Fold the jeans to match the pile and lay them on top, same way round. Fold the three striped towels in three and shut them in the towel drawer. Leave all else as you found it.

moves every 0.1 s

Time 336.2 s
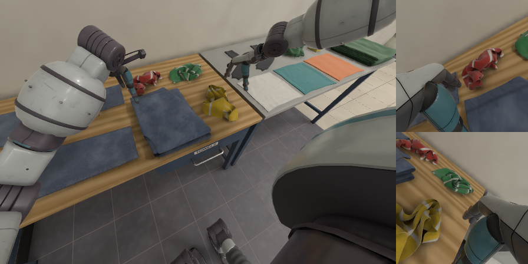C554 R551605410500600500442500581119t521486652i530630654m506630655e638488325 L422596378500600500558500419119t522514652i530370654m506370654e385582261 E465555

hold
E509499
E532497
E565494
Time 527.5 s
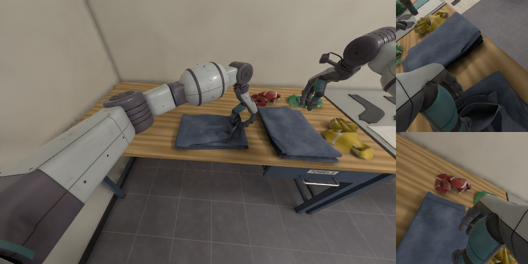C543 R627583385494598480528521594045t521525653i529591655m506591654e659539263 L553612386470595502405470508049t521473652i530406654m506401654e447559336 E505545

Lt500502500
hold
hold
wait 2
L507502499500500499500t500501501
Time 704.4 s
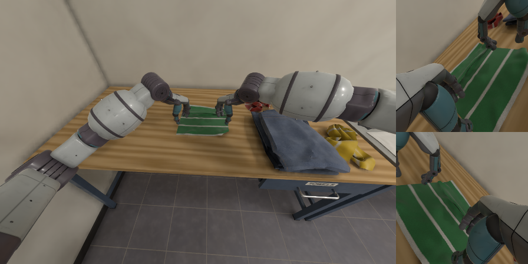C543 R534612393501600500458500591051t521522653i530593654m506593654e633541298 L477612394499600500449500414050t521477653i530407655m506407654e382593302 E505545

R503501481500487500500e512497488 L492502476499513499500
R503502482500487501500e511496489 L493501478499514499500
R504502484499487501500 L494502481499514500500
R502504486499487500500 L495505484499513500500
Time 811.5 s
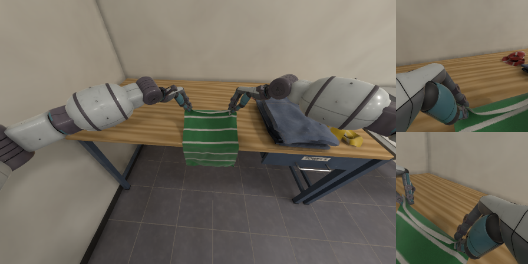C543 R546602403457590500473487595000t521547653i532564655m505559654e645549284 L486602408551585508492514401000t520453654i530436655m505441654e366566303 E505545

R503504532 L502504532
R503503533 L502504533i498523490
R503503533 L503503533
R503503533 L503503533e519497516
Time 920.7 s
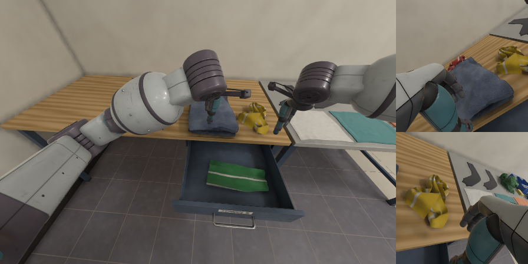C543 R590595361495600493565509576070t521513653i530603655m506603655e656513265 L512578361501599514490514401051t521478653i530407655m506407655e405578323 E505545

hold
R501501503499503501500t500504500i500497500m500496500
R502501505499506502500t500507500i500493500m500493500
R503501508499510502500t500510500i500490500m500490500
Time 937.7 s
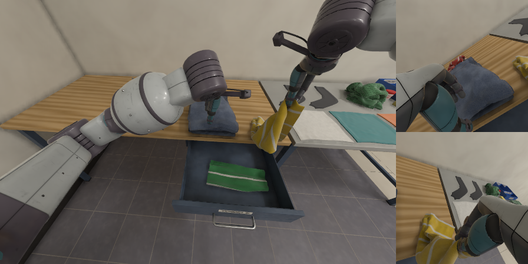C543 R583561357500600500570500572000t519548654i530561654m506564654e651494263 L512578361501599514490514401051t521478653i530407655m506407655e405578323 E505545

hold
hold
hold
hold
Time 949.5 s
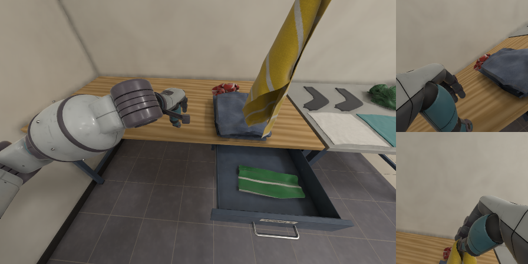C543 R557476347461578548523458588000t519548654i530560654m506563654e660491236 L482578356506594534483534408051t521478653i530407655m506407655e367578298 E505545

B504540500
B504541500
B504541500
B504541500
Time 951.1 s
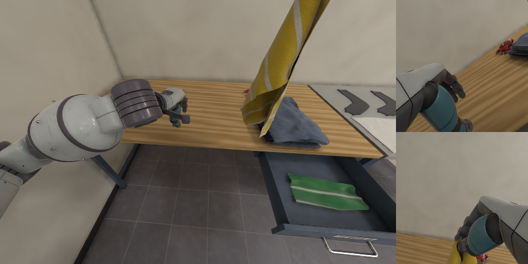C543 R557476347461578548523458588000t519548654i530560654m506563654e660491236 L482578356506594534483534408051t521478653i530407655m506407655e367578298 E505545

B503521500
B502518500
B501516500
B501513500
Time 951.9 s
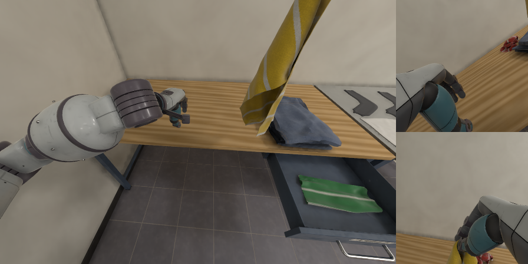C543 R557476347461578548523458588000t519548654i530560654m506563654e661491236 L482578356506594534483534408051t521478653i530407655m506407655e367578298 E505545

hold
hold
hold
hold
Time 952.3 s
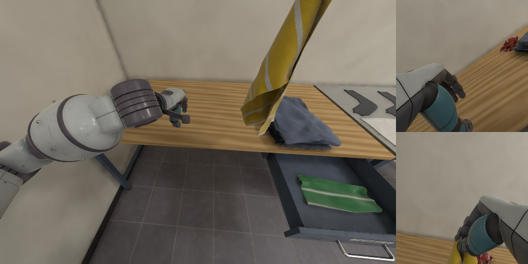C543 R557476347461578548523458588000t519548654i530560654m506563654e660491236 L482578356506594534483534408051t521478653i530407655m506407655e367578298 E505545

hold
hold
hold
hold
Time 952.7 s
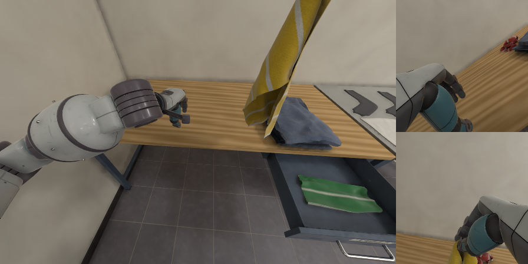C543 R557476347461578548523458588000t519548654i530560654m506563654e660491236 L482578356506594534483534408051t521478653i530407655m506407655e367578298 E505545

hold
hold
hold
hold
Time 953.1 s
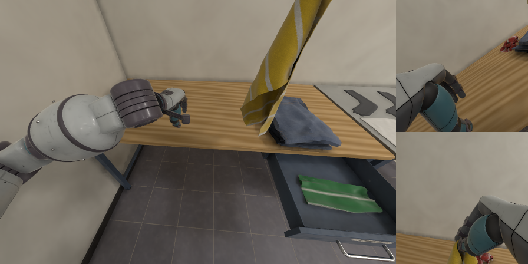C543 R557476347461578548523458588000t519548654i530560654m506563654e660491236 L482578356506594534483534408051t521478653i530407655m506407655e367578298 E505545

hold
hold
hold
hold
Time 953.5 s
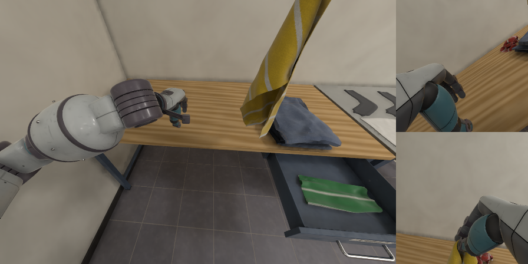C543 R557476347461578548523458588000t519548654i530560654m506563654e660491236 L482578356506594534483534408051t521478653i530407655m506407655e367578298 E505545

hold
hold
hold
hold
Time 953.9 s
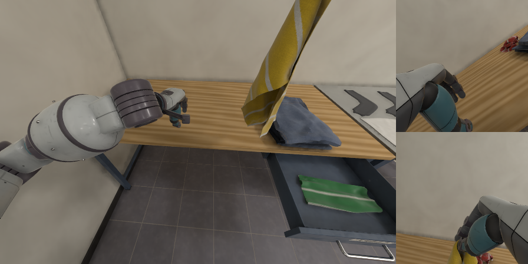C543 R557476347461578548523458588000t519548654i530560654m506563654e660491236 L482578356506594534483534408051t521478653i530407655m506407655e367578298 E505545

hold
hold
hold
hold
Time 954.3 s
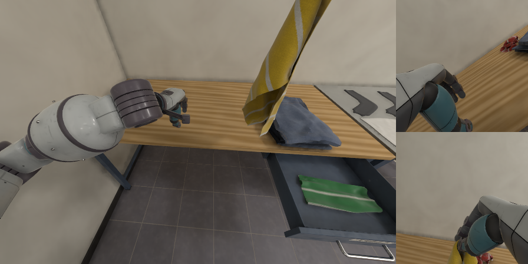C543 R557476347461578548523458588000t519548654i530560654m506563654e660491236 L482578356506594534483534408051t521478653i530407655m506407655e367578298 E505545

hold
hold
hold
hold
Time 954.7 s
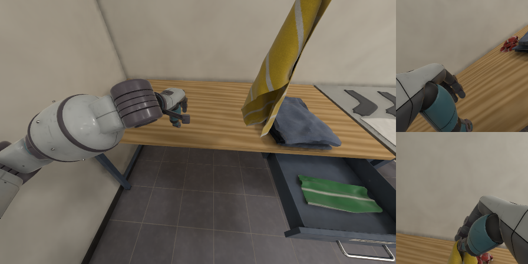C543 R557476347461578548523458588000t519548654i530560654m506563654e660491236 L482578356506594534483534408051t521478653i530407655m506407655e367578298 E505545

hold
hold
hold
L505500500499500497500
L510501500498499493500
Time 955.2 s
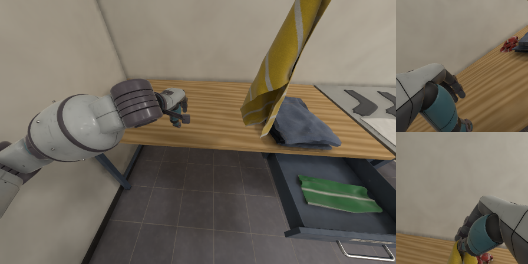C543 R557476347461578548523458588000t519548654i530560654m506563654e660491236 L483578356508594533484534407051t521478653i530407655m506407655e367578298 E505545

L517502501497499489500
L521502501496499486500
L523502501496499484500
L523503500496499484500
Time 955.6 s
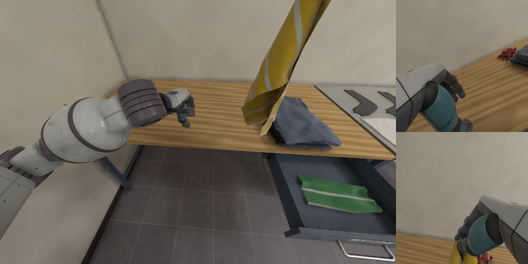C543 R557476347461578548523458588000t519548654i530560654m506563654e660491236 L492579357525593528491531405051t521478653i530407655m506407655e371585298 E505545

L523502501496498484500e510518498
L523503501496498484500
L523503501496499484500
L524503500496499484500
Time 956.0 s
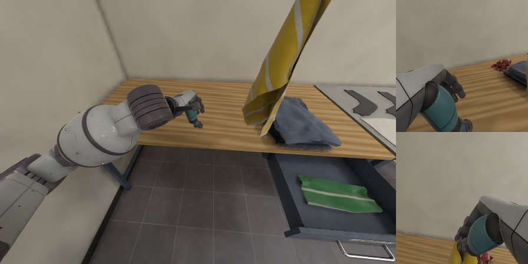C543 R557476347461578548523458588000t519548654i530560654m506563654e660491236 L503580357545586523500526404051t521478653i530407655m506407655e376593297 E505545

L524503500496499484500
L524504500496499484500
L523504501496498484500e514523492
L524504500496498484500
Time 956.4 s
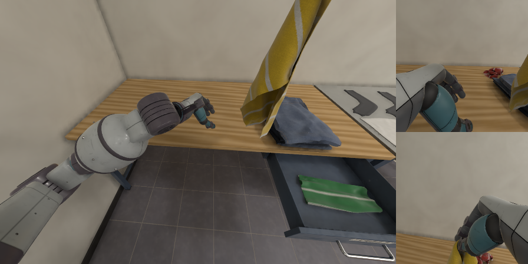C543 R557476347461578548523458588000t519548654i530560654m506563654e660491236 L514581357564575519507519402051t521478653i530407655m506407655e383603295 E505545

L524504500496499484500
L524504501496499484500
L524504501496498484500
L524504500496498484500
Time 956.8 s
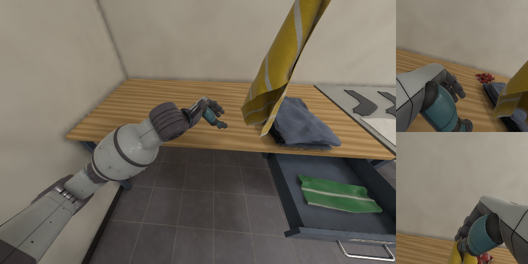C543 R557476347461578548523458588000t519548654i530560654m506563654e660491236 L525581357579559516512510401051t521478653i530407655m506407655e392615290 E505545

L524505500496498483500e522527484
L524504500496498484500
L520504499497499487500
L514503500498499491500
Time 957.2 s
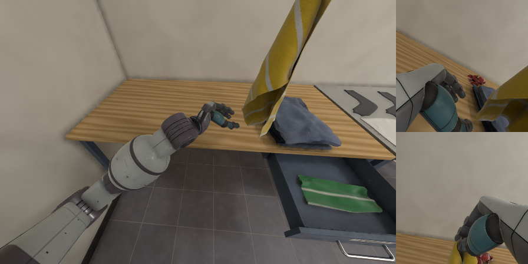C543 R557476347461578548523458588000t519548654i530560654m506563654e660491236 L535582357590542515515502401051t521478653i530407655m506407655e401625284 E505545

L507502500499499495500
hold
hold
hold
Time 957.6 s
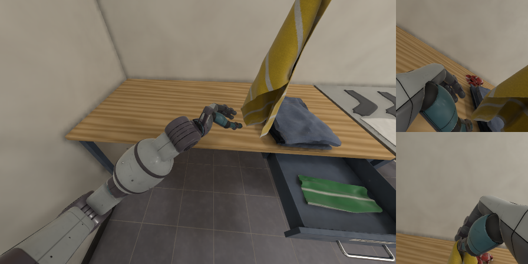C543 R557476347461578548523458588000t519548654i530560654m506563654e660491236 L537583357591538515516500401051t521478653i530407655m506407655e404627283 E505545

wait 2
L503501501
L507502501
L511504501
L514506502
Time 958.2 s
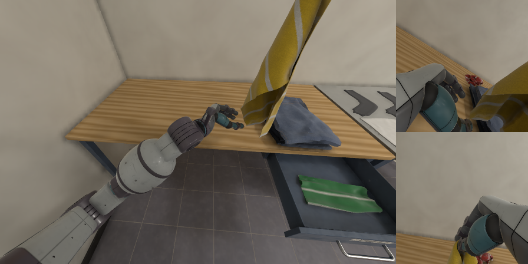C543 R557476347461578548523458588000t519548654i530560654m506563654e660491236 L539583357591538515516500401051t521478653i530407655m506407655e406628283 E505545

L516507502
L515506502e513504502
L515505502e512503502
L515506502e513504501
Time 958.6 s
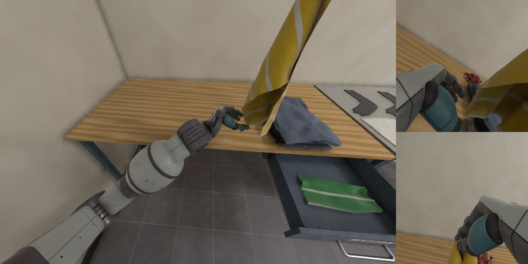C543 R557476347461578548523458588000t519548654i530560654m506563654e660491236 L545586358591538515516500401051t521478653i530407655m506407655e412630284 E505545

L515506502e514505500
L515506502e513505500
L515506502e513504501
L515506501e513504500
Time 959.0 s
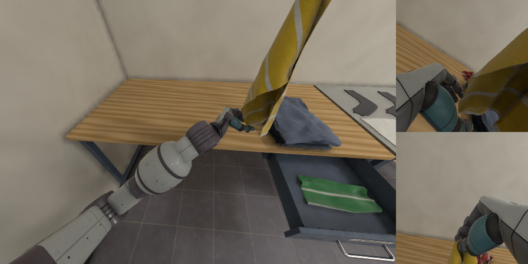C543 R557476347461578548523458588000t519548654i530560654m506563654e660491236 L552589359591538515516500401051t521478653i530407655m506407655e418632284 E505545

L512505501500500499500e511503500
L509503501
hold
L501500500
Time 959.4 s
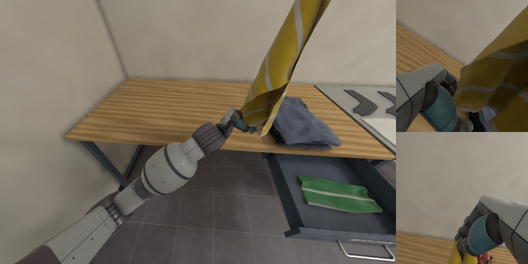C543 R557476347461578548523458588000t519548654i530560654m506563654e660491236 L556590359592537515516500401051t521478653i530407655m506407655e422633284 E505545

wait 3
Lt500497500i500503500m500503500
Lt500494500i500506500m500506500
Lt500494500i500506500
Lt500495500i500506500m500506500
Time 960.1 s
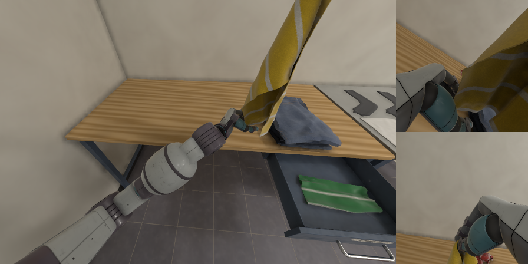C543 R557476347461578548523458588000t519548654i530560654m506563654e660491236 L556590360592537515516500401041t521473653i530412655m506412655e422633284 E505545

Lt500496500i500506500m500506500
Lt500496500i500506500m500506500
Lt500496500i500506500m500506500
Lt500496500i500506500m500506500
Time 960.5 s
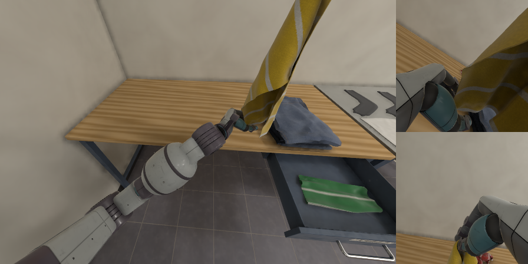C543 R557476347461578548523458588000t519548654i530560654m506563654e660491236 L556590360592537515516500401029t522468653i530419655m506419655e422633284 E505545

Lt500496500i500506500m500506500
Lt500496500i500507500m500506500
Lt500495500i500507500m500506500
Lt500495500i500507500m500506500
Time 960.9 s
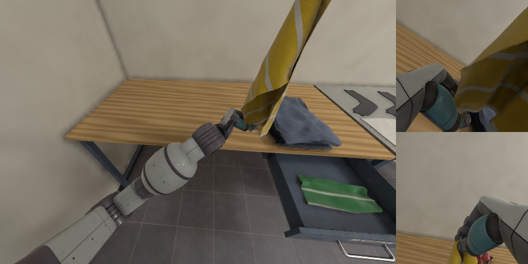C543 R557476347461578548523458588000t519548654i530560654m506563654e660491236 L556590360592537515516500401017t522464653i530427655m506426655e422633284 E505545

Lt500495500i500507499m500506499
Lt499495500i500507499m500506499
Lt499495500i500506500m500506500
Lt500495500i500505500m500505500
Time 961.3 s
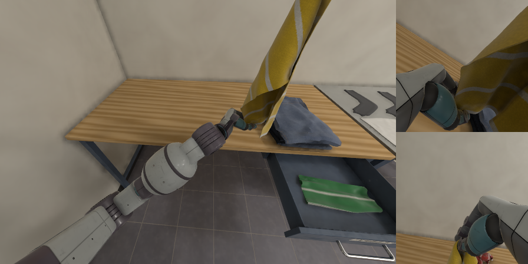C543 R557476347461578548523458588000t519548654i530560654m506563654e660491236 L556590360592537515516500401003t521458653i530435655m506434654e422633284 E505545

Lt500495500i500504499m500505500
Lt500494500m500504500
Lt500493500m500503500
Lt500492499
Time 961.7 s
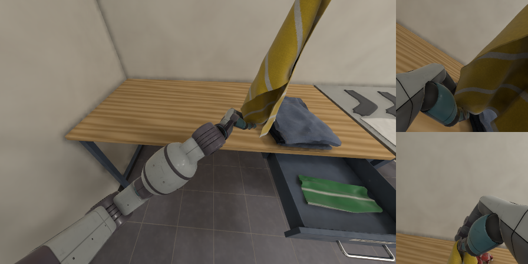C543 R557476347461578548523458588000t519548654i530560654m506563654e660491236 L556590360592537515516500401000t521454654i531435655m506439655e422633284 E505545

Lt501487496i499510497m500504498
Lt503476491i498518493m501508496
Lt504467486i498524490m501510495
Lm501509495
